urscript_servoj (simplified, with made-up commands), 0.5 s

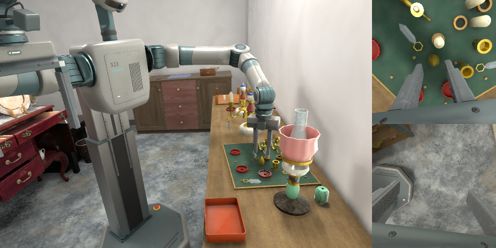R joints 107 76 -77 112 -74 115 -140, 454 -479 441, 0 0 -100, 0 -100 0, 128. L joints 87 42 -111 92 86 -67 149, 630 277 80, 0 0 -100, 99 13 0, 42. Torso joints 790. Base. Camera 928 -608 594, -59 72 -37, 79 60 -9
right: servoj([1.8591, 1.3233, -1.3432, 1.9498, -1.2994, 2.0091, -2.4458])
right: rq_move(0)
left: servoj([1.5110, 0.7255, -1.9327, 1.6114, 1.4995, -1.1706, 2.6060])
left: rq_move(171)
set_torso([0.790])
set_base([0.000, 0.000, 0.0000])

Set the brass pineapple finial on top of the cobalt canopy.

left: servoj([1.4389, 0.7021, -1.9376, 1.5561, 1.4606, -1.1172, 2.5959])
set_base([0.000, 0.000, -0.0005])
